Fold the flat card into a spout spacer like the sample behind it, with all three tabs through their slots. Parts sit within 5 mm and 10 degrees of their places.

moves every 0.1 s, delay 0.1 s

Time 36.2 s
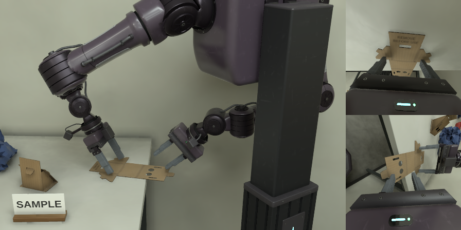C521 R490659555428567517435426515045e611611575 L454665561551585488522500598094e433573506

R498506496 L478497504498500489500e493485548
R499506498500500500500 L480498504498500491500e500487550
R500507499 L485500502498500494500e505493543
R501508500 L490501501e505498527
R501507500 L497503499500500499500e505501516
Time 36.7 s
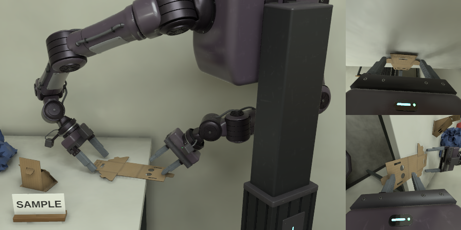C521 R487662553428567517435426515045e608611573 L442664564567572485522500597094e432566530

R501505499 L502502499500500499500e503501510
L509501497e498499499
R501500500 L515500497500500499500e496496491
L518499496e494493489
L518499496e495494489
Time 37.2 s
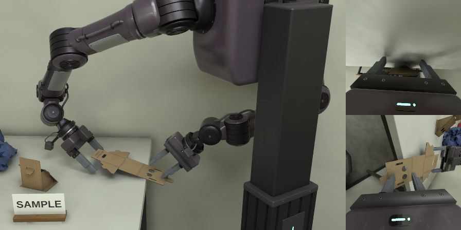C521 R487665553428567517435426515045e608611573 L444666563569571485522500597094e431565532

L513499497e497497493
R501498500 L508500498e498498498
R498494500
R496491501 L503499499
R494489502
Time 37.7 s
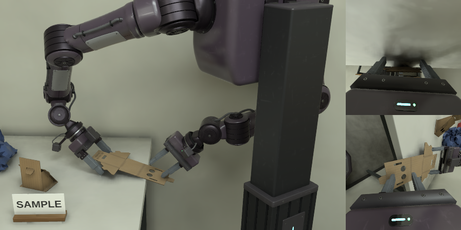C521 R487664553428567517435426515045e608611573 L449666562569571485522500597094e429562528

R491488502 L501499499
R484487503e485502502
R478487504500500501500
R474488505500500502500
R474491505
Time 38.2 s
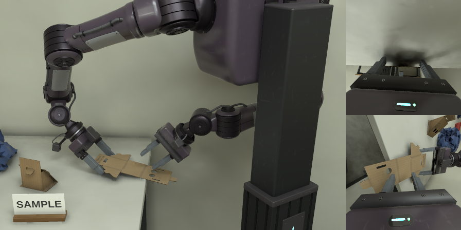C521 R479657555427566517435425515045e601612573 L449666562569571485522500597094e429562527

R478494505501500501500
R483497504501500501500
R487500502500500501500
R489501502
R492502502500500501500
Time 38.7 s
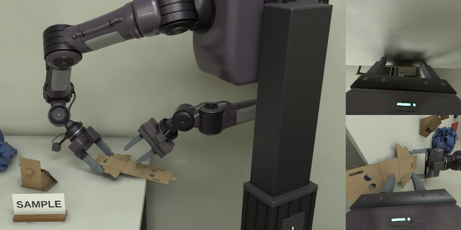C521 R467655558426565517437424514045e592612572 L449666562569571485522500597094e429562527

R495501501
R499501500
hold
hold
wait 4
R506505499500498500500e503500506 L503499499499499500500
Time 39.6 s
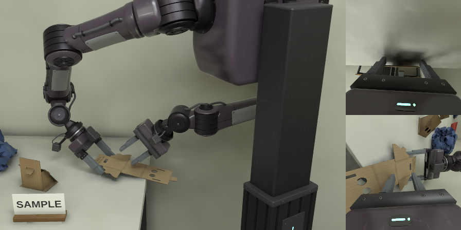C521 R464656559426565517437424515045e590612571 L449666562569571485522500597094e429562527

R509510498500497501500 L504499498
R507510498500497501500 L504499497500498500500
R503509498 L505498497500498500500
R501507499 L506497497
R501505500 L507497498500499499500
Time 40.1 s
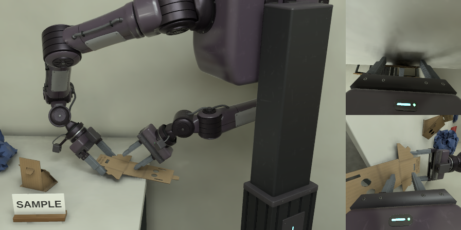C521 R466661558425564514437423512045e593612573 L451666561569571486520501598094e429562525

R501503500 L508495498499499497500
L509492498499500495500
L509491499499500495500
L509492499499500496500
L509493498500500496500e499496503
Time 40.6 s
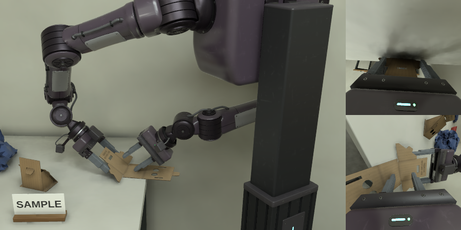C521 R466661558424564514437423512044e592612573 L454663560574566485519501598094e429562524

L509495498500500497500e499494502
L511496498
L512497498
L511499498
L510500498
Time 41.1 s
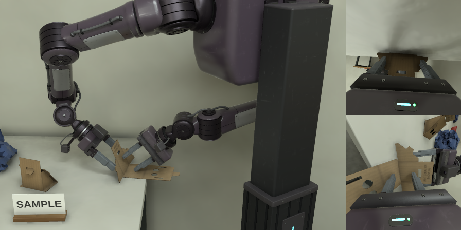C521 R466661558424564514437423512044e592612573 L459661559576563485519501598094e428561523

L511502498
L512503498
L512503498
L512503498
L512504497
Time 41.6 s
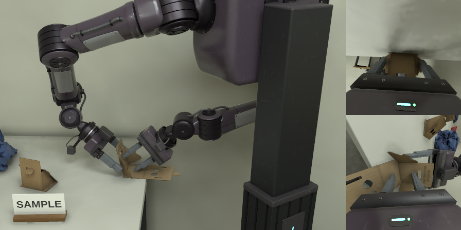C521 R466661558424564514437423512044e593612573 L464662558576563485519500598094e428561520

L510505497500500501500
L507503498501500505500
L505502499502500509500
L503501500502500510500
L502501500501500508500
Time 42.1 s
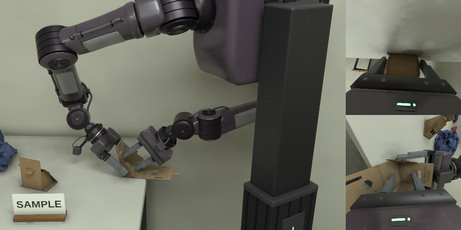C521 R466661558424564514437423512044e592612573 L468664558572568486519500598094e428561516

L501500500501500505500
hold
hold
L502499500500500500490
L502499500500500500490
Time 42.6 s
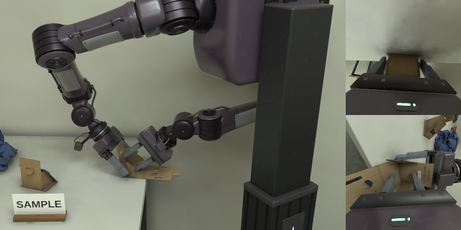C521 R466661558424564514437423512044e593612573 L468664558566574487519500598094e427560513

L502499500500500500490
hold
hold
L501499500500500501490
L501499500500500501490
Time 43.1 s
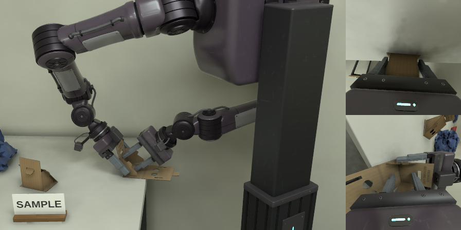C521 R466661558424564514438423512044e593612573 L468664558566574487519501598078e427560513

L501500500500501500490
L501500500500501500490
hold
hold
hold
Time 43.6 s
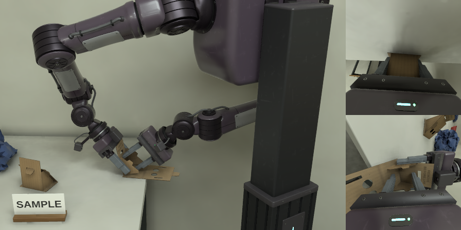C521 R466661558424564515438423512044e592612573 L468664557566574487519501598070e427560513

R505498498500499499481 L501499501501500501508
R511494497500498499500
R520490497 L501500500
R529486496500499500500 L502500499500500502500
R537487494e527498508 L502501499500500505500
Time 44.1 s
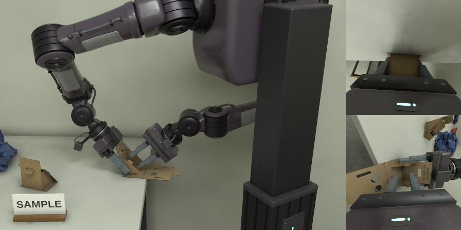C521 R472658557425565513436424511026e597612574 L468664558566574487519500598070e427560513

R541490494500500499500e528496509 L502501499501500507500
R542496494e529495506 L502501499502500509500
R541501493500500499500e529494504 L502501499502500511500
R541504494500500499500e528492505 L502501499501500511500
R540507494500500499500e527490505 L502501500501500509500
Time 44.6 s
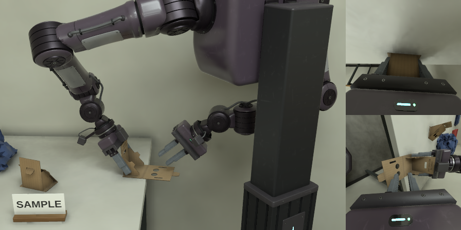C521 R495656553426566512435425511025e614610577 L468665557553584489519501598070e427558509

R537513495e524491504 L501501500501500506500
R533519495e520492503 L501500500501500503500
R523524496e511495502
R514527498e503498500
R507526499e498501499
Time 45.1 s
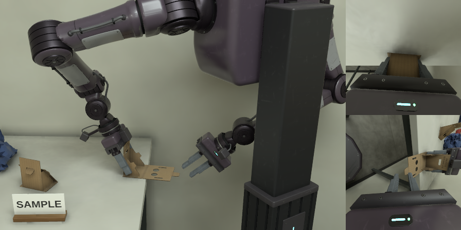C521 R511666550426567512434425511025e626605579 L469665557546588490519501598070e426557507

R501522500e495503498
R494515501e491504498
R490509502e489504498
R491498501e493503499
R495487500e498501501
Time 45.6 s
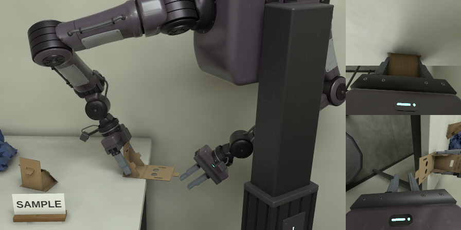C521 R509675551426567513434425511025e623607578 L468665557546588490519501598070e426557507

R496478501e500500502
R495473501500500500500e500499501
R493472501e498500500
R490472501e495502499
R486472502e491504498
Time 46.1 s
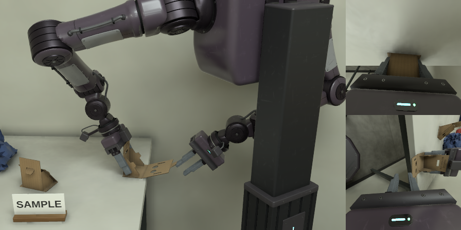C521 R505662551427567513434426511025e623606579 L468665557546588490519501598070e426557507

R482474503e487505497
R481478503e485505497
R482482502e485505497
R489483501e489504497
R496482501e494502498
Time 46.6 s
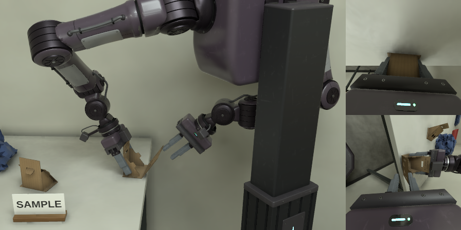C521 R495649553427567513434426511025e617609577 L468665557546588490519501598070e426557507

R503488500
R508496499500500501500
R512501498
R512502498500500502500
R509502498
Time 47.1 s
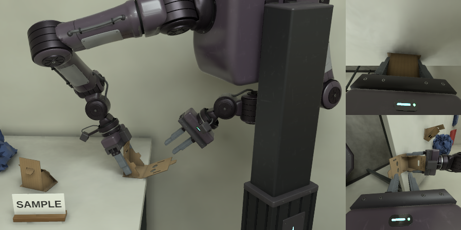C521 R498646553426566513435425511025e618609577 L469665557546588490519501598070e426557507

hold
hold
hold
hold
R505506499501500502500
R510514498501500504500
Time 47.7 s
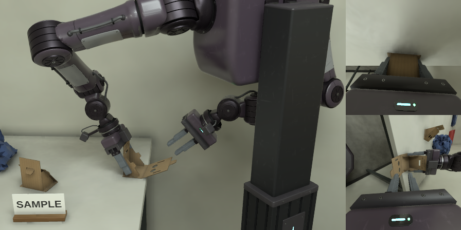C521 R499646552425565513436424511025e620608578 L468665557546588490519501598070e426557507

R514521498501500505500
R516524498501501506500e510495507
R514522498501501506500
R510518499501500505500
R503511499
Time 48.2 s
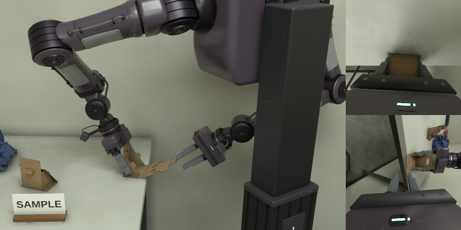C521 R506658551419557515444418510025e625606580 L469665557546588490519501598070e426557507

R498504500
R497501501
R497501501500500501500
R494497501500500502500
R490492502501500505500
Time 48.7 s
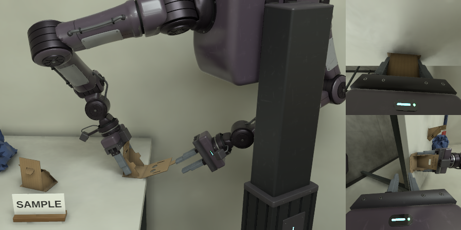C521 R505661551418555515445417509025e624606580 L468665557546588491519501598070e426557507

R482485503502500510500
R477481503502500513500
R477481503502500511500
R478483503501500507500
R478487503500500504500e483505502
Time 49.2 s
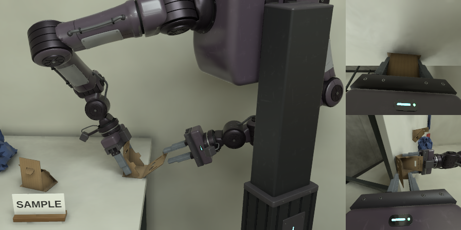C521 R493652553410539516461408506025e620608579 L468665557546588491519501598070e426557507

R477490503
R477493504
R480496503
R488498502
R496499501
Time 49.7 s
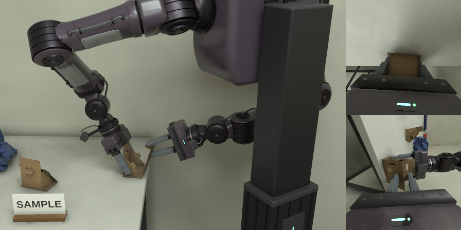C521 R481648555409537516463407506025e611610579 L468665557546588491519501598070e426557507

hold
hold
R496501501500500496510
R490502501499500492500
R488503501499500491500
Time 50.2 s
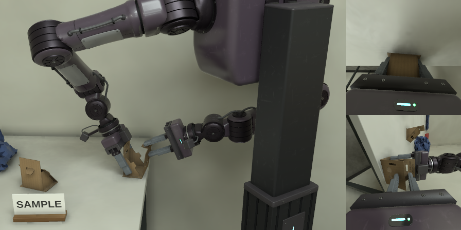C521 R479648556410541516459409507026e609611579 L469665557546588491519501598070e426557507

R489505501499500491500
R489506501498500490500
R490506501498500490500
R493506501499500491500
R495506501499500492500
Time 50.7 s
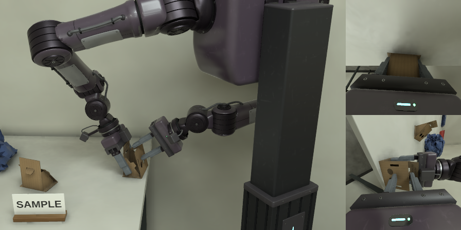C521 R472652557420558514443418510036e601612576 L468665557546588491519501598070e426557507

R496504501499500494500e489501501
R497503501500500497500
R497502501500500499500
R498502501
hold
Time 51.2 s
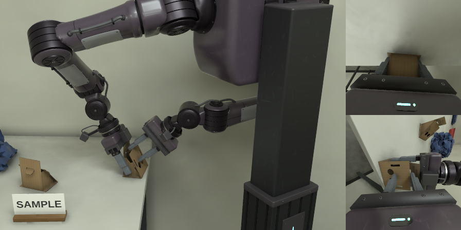C521 R470653557425564514436424511037e596612576 L468665557546588491519501598070e426557507

hold
R500501500
hold
hold
hold
R501500500501500503500
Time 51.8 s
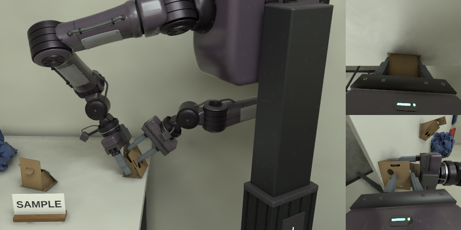C521 R470653557425565514436424511037e595612576 L468665557546588491519501598070e426557507

R500499500501500505500
R500499500501500505500
R500500500501500504500
R499500500500500503500
hold
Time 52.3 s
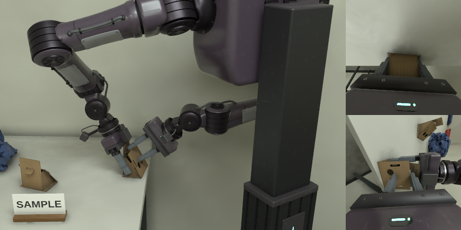C521 R470653557422561514440421510038e596612576 L468665557546588491519501598070e426557507

R499500500
hold
R500500500
hold
hold
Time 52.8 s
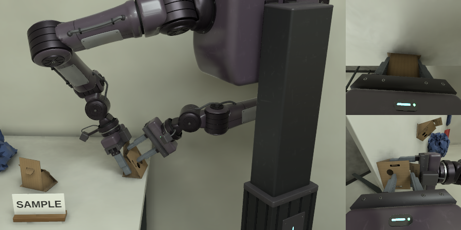C521 R469653557421560514441420511038e596612576 L468665557546588491519501598070e426557507

R500500500501500503500
R499501500501500504500
R499502501501500505500
R499502500501500505500
R499503501501500504500
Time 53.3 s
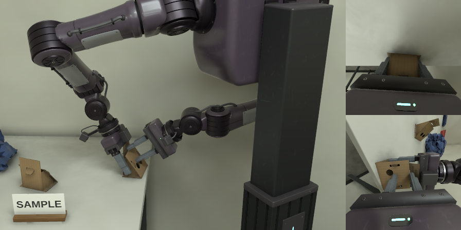C521 R469654557418556515445417510035e597612576 L468665557546588491519500598070e426557507

R499504501500500503500
hold
hold
R500503500
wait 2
R503502500 L502499499500500501518
R506500500
R510497499
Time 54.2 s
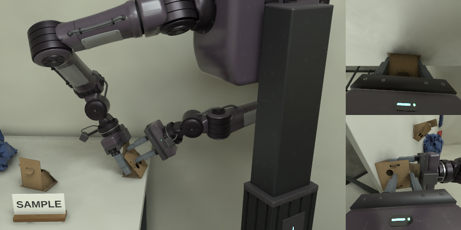C521 R468654557417553515447415509034e597612576 L468665557546588491519500598070e426557507

R513491497
R519488497 L500498500
R523485496 L499497501
R526484496e518496506 L497495501
R528483496e519496507 L493491501
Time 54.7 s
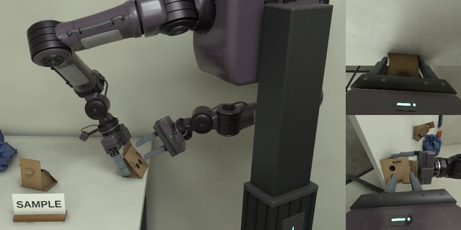C521 R477649556417553515447415509035e605612577 L468665557546588491519501598088e426557507

R527483496 L487484502
R524485496 L483477503
R518489497 L479471504
R512493497 L475468504
R506496498 L475468504
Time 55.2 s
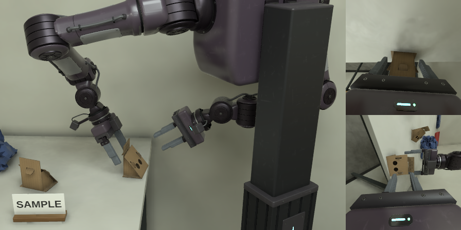C521 R490641554417553515447415509035e615609579 L460655559546588491519500598088e426552504

L477469504
L483476503
R502499500 L490484502
R502499500 L496492501
hold
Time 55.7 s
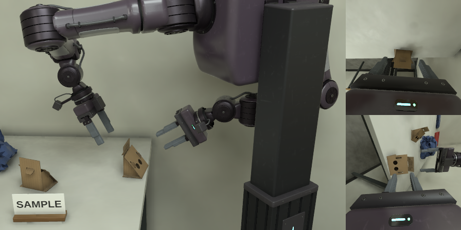C521 R491640553417553515447415509035e616609579 L448641561546588491519500598088e425547502

hold
hold
hold
hold
L502500500
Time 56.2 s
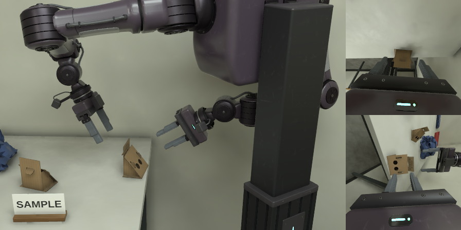C521 R491640553417553515447415509035e616609579 L448640562546588491519501598088e425547502

hold
hold
hold
hold
hold
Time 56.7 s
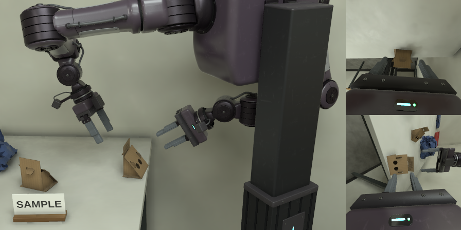C521 R491640553417553515447415509035e616609579 L448640562546588491519501598088e425547502

done
